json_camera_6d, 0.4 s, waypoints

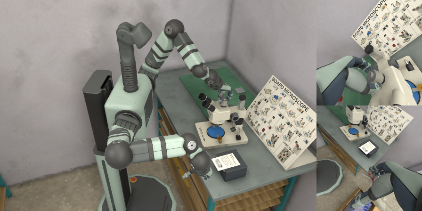R 138 270 1163, -43 59 69, 84 -3 55, 81, tips 13 -10 103, 18 89 104, 3 90 105, -11 90 102. L 334 -28 1521, 3 77 64, -84 37 -40, 36, tips 13 -15 105, 20 -64 105, 5 -64 105, -8 -34 55. Base. Camera 1209, -4 -77 -64
{"right": {"position": [0.138, 0.270, 1.163], "rotation": [-0.347, -0.806, 0.479, 0.836, -0.034, 0.548], "gripper": 0.081, "thumb": [0.013, -0.010, 0.103], "index": [0.018, 0.089, 0.104], "middle": [0.003, 0.090, 0.105], "ring": [-0.011, 0.090, 0.102]}, "left": {"position": [0.334, -0.028, 1.521], "rotation": [0.542, 0.524, -0.657, -0.840, 0.366, -0.401], "gripper": 0.036, "thumb": [0.013, -0.015, 0.105], "index": [0.020, -0.064, 0.105], "middle": [0.005, -0.064, 0.105], "ring": [-0.008, -0.034, 0.055]}, "base": [0.000, 0.000, 0.000]}

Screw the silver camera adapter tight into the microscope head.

{"right": {"position": [0.139, 0.270, 1.163], "rotation": [-0.347, -0.806, 0.480, 0.836, -0.033, 0.548], "gripper": 0.081, "thumb": [0.013, -0.010, 0.103], "index": [0.018, 0.089, 0.104], "middle": [0.003, 0.089, 0.105], "ring": [-0.011, 0.090, 0.102]}, "left": {"position": [0.333, -0.027, 1.520], "rotation": [0.931, 0.205, -0.301, -0.362, 0.603, -0.710], "gripper": 0.037, "thumb": [0.013, -0.014, 0.105], "index": [0.021, -0.064, 0.105], "middle": [0.005, -0.064, 0.105], "ring": [-0.008, -0.034, 0.055]}, "base": [0.000, 0.000, 0.000]}
